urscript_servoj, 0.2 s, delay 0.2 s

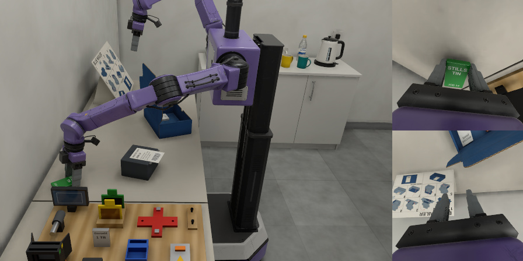R joints 161 29 39 109 -23 -83 68, 471 -166 363, 20 -5 -98, -6 100 -7, 40. L joints 91 35 50 49 -51 -66 64, 652 407 24, 13 10 -99, -59 81 0, 51. Torso joints 749. Base. Camera 317 1445 793, -9 -88 -47, -100 7 6
servoj([2.8017, 0.5133, 0.6775, 1.9022, -0.3992, -1.4545, 1.1819]) # right
rq_move(146) # right
servoj([1.5965, 0.6147, 0.8793, 0.8586, -0.8904, -1.1487, 1.1191]) # left
rq_move(117) # left
set_torso([0.749])
set_base([0.000, 0.000, 0.0000])

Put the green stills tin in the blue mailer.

servoj([2.8032, 0.5149, 0.6769, 1.9045, -0.4001, -1.4538, 1.1823]) # right
servoj([1.7825, 0.7497, 0.8681, 1.1877, -0.9857, -1.2111, 1.2253]) # left
rq_move(138) # left
set_base([0.000, 0.000, -0.0002])
